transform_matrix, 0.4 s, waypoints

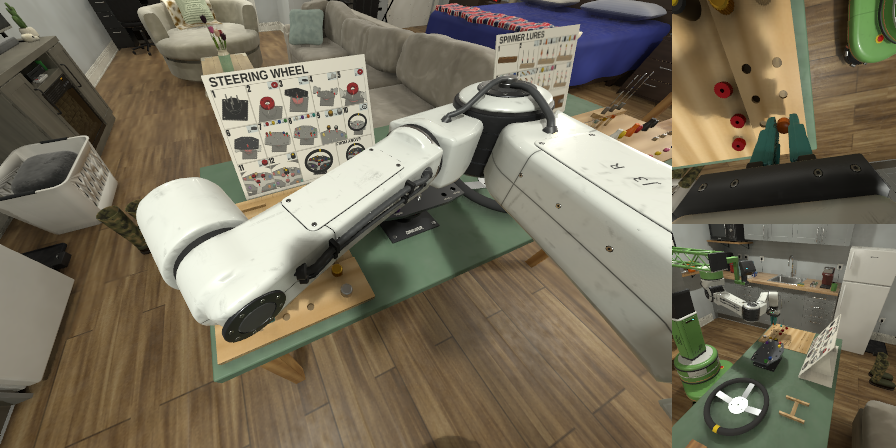R 670 232 65, 0 0 -100, -100 0 0, 17. Base. Camera 512 166 447, 58 -24 -78, -39 -92 0
matrix: 0.001 -1.000 0.002 0.670 -1.000 -0.001 0.004 0.232 -0.004 -0.002 -1.000 0.065; gripper: 0.017
base: 0.000 0.000 0.000

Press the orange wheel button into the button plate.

matrix: 0.001 -1.000 0.000 0.699 -1.000 -0.001 0.003 0.097 -0.003 0.000 -1.000 0.110; gripper: 0.008
